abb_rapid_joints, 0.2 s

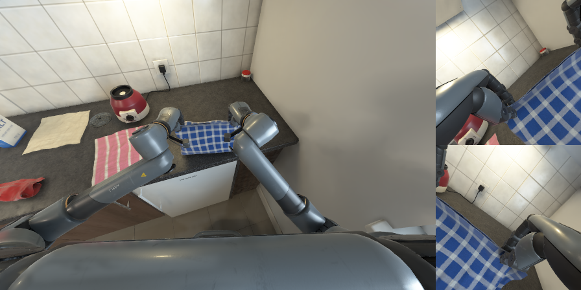R joints 7 18 -33 126 -10 -66 33, 549 -74 1074, 40 10 -91, 89 18 41, 0, tips 17 35 124, 24 51 125, 6 51 126, -13 47 121. L joints 11 51 -41 134 -9 -66 65, 529 135 1075, 43 -4 -90, -90 8 -43, 0, tips 17 -36 124, 24 -53 125, 6 -51 126, -13 -47 121. Torso joints 767. Base. Head -2 55. Camera 122 -2 1511, 57 -2 -82, -3 -100 0
T_ROB_R: MoveAbsJ [6.9,18.3,-33.2,125.8,-10.2,-66.3,32.8], vmax, fine, tool0;
T_ROB_R: g_MoveTo 0.0;
T_ROB_R: Set_thumb [16.6,34.8,124.4];
T_ROB_R: Set_index [23.8,50.5,124.9];
T_ROB_R: Set_middle [5.6,50.9,125.9];
T_ROB_R: Set_ring [-12.6,47.5,121.4];
T_ROB_L: MoveAbsJ [11.5,51.0,-41.4,133.8,-8.8,-66.0,64.6], vmax, fine, tool0;
T_ROB_L: g_MoveTo 0.0;
T_ROB_L: Set_thumb [16.5,-36.3,124.4];
T_ROB_L: Set_index [24.0,-53.3,125.1];
T_ROB_L: Set_middle [5.6,-51.3,126.3];
T_ROB_L: Set_ring [-12.6,-47.2,121.3];
Set_torso [767.1];
Set_base [0.0,0.0,0.0];
Set_head [-1.9,55.1];

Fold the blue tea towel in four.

T_ROB_R: MoveAbsJ [15.4,16.7,-31.0,119.5,-2.3,-74.9,30.5], vmax, fine, tool0;
T_ROB_R: g_MoveTo 0.3;
T_ROB_R: Set_thumb [19.7,62.0,113.6];
T_ROB_R: Set_index [22.8,35.3,118.2];
T_ROB_R: Set_middle [5.6,40.9,120.6];
T_ROB_R: Set_ring [-12.1,47.2,121.3];
T_ROB_L: MoveAbsJ [19.1,49.8,-40.2,129.3,5.5,-70.9,59.8], vmax, fine, tool0;
T_ROB_L: Set_thumb [19.4,-64.6,112.6];
T_ROB_L: Set_index [22.9,-38.1,118.3];
T_ROB_L: Set_middle [5.6,-40.8,120.9];
T_ROB_L: Set_ring [-12.1,-47.2,121.3];
